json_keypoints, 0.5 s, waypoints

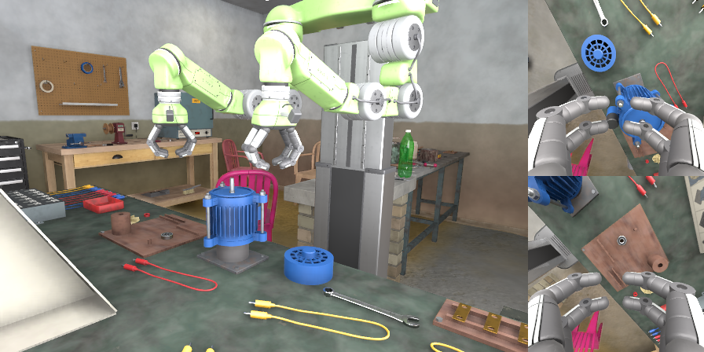R 523 -242 231, -5 -7 -100, 84 -55 0, 25, tips 19 -25 131, 18 16 131, -18 16 131, -18 -18 131. L 491 96 233, -3 -7 -100, 93 -38 0, 25, tips 18 25 131, 18 -16 131, -18 -17 131, -18 18 131. Base. Camera 1076 573 356, -75 -64 -18, -65 76 1
{"right": {"points": [528.3, -233.6, 350.1, 503.7, -230.0, 230.5, 541.8, -254.8, 230.6], "thumb": [18.8, -25.2, 130.6], "index": [18.4, 16.3, 130.7], "middle": [-18.4, 16.3, 130.7], "ring": [-18.4, -17.9, 131.0]}, "left": {"points": [495.2, 103.7, 352.9, 512.5, 87.1, 233.2, 470.3, 104.3, 233.3], "thumb": [18.3, 25.0, 130.7], "index": [18.4, -16.4, 130.7], "middle": [-18.4, -17.3, 130.9], "ring": [-18.4, 17.5, 130.8]}, "base": [0.0, 0.0, 0.000]}

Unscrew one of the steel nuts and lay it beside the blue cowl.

{"right": {"points": [528.3, -233.7, 350.1, 508.4, -233.1, 230.5, 537.2, -251.9, 230.5], "thumb": [18.8, -18.0, 129.7], "index": [18.4, 12.3, 129.6], "middle": [-18.4, 12.3, 129.6], "ring": [-18.4, -12.6, 129.9]}, "left": {"points": [487.9, 62.6, 342.8, 496.8, 44.5, 223.3, 467.5, 62.7, 223.3], "thumb": [18.3, 18.1, 130.0], "index": [18.4, -12.5, 129.7], "middle": [-18.4, -12.0, 129.9], "ring": [-18.4, 12.4, 129.9]}, "base": [0.2, 0.0, 0.000]}
